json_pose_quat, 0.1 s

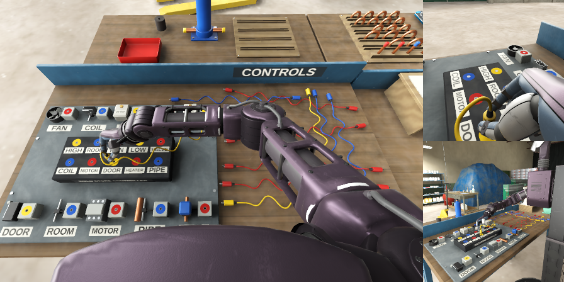R 339 301 90, -48 39 -79, 63 77 0, 5, tips 13 27 104, 13 52 105, 5 37 56, -8 36 50, -18 34 45. Base. Head 0 62. Camera 115 0 607, 47 0 -88, 0 -100 0
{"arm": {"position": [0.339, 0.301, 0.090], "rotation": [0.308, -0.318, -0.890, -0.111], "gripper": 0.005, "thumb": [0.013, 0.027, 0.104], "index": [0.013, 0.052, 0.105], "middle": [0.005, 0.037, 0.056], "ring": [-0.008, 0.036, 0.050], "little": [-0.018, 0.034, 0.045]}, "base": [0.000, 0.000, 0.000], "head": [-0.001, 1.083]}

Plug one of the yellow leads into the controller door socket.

{"arm": {"position": [0.337, 0.299, 0.090], "rotation": [0.285, -0.316, -0.898, -0.115], "gripper": 0.001, "thumb": [0.013, 0.031, 0.103], "index": [0.013, 0.047, 0.104], "middle": [0.005, 0.037, 0.055], "ring": [-0.008, 0.035, 0.050]}, "head": [0.002, 1.082]}
